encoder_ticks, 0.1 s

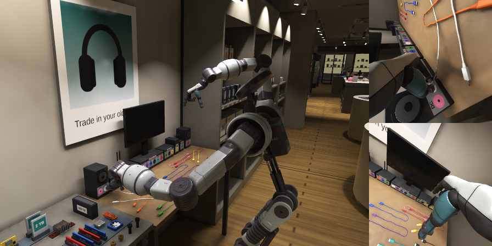R joints 8 142 40 123 -74 56 -113, 583 -141 509, 0 0 -100, 100 0 0, 85, tips 21 -14 152, 22 129 153, 8 55 93. L joints 53 60 -30 85 92 -48 -111, 814 507 60, 76 18 -63, -4 97 22, 0, tips 19 -45 152, 26 -70 155, 9 -56 79. Torso joints 485. Base. Camera -321 1540 835, 49 -84 -24, -86 -50 1
2136,3659,2509,3445,1200,2690,758,85,21,-14,152,22,129,153,8,55,93,2657,2735,1705,3011,3090,1504,788,0,19,-45,152,26,-70,155,9,-56,79,485,0,0,2048

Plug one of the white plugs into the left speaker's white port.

2136,3659,2508,3445,1200,2689,758,86,21,-14,152,22,129,153,8,54,93,2658,2734,1704,3012,3088,1503,790,0,22,-64,146,28,-49,147,9,-56,79,485,0,0,2048
